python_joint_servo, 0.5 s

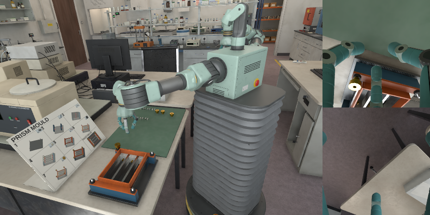R joints 107 66 -65 134 -114 148 153, 285 -299 373, 0 0 -100, 72 70 0, 142, tips 0 -82 147, 71 41 147, -71 41 147. L joints 41 90 -55 112 -123 92 -100, 334 509 118, 0 0 -100, -8 -100 0, 40, tips 0 28 146, 24 -14 147, -25 -14 146. Torso joints 350. Base. Camera -518 907 692, 72 -54 -44, -62 -78 -6
right.servo_j([1.867, 1.149, -1.128, 2.342, -1.992, 2.575, 2.675])
right.gripper.move(0.142)
right.move_thumb(0.000, -0.082, 0.147)
right.move_index(0.071, 0.041, 0.147)
right.move_middle(-0.071, 0.041, 0.147)
left.servo_j([0.723, 1.574, -0.957, 1.948, -2.138, 1.613, -1.750])
left.gripper.move(0.040)
left.move_thumb(0.000, 0.028, 0.146)
left.move_index(0.024, -0.014, 0.147)
left.move_middle(-0.025, -0.014, 0.146)
torso.move(0.350)
base.move(0.000, 0.000, 0.000)

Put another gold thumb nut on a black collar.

right.servo_j([1.869, 1.150, -1.127, 2.343, -1.990, 2.576, 2.675])
left.servo_j([0.896, 1.198, -1.004, 1.996, -2.446, 1.952, -0.921])
left.gripper.move(0.041)
left.move_middle(-0.025, -0.013, 0.146)
